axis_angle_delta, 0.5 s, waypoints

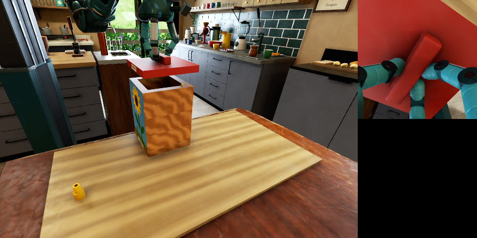R 414 -372 312, 0 0 -100, -96 -27 0, 18, tips 0 -26 152, 12 7 148, -11 7 149. Base. Camera 353 -915 400, 21 85 -48, 98 -22 3

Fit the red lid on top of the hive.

position: -0.4 0.3 -3.2; rotation: -0.47 0.51 -0.72 1.2; gripper: 0.3; thumb: 0.0 2.8 -1.5; index: -0.1 -1.5 -0.4; middle: 0.4 -1.6 -0.5
base: 0.0 0.0 0.0
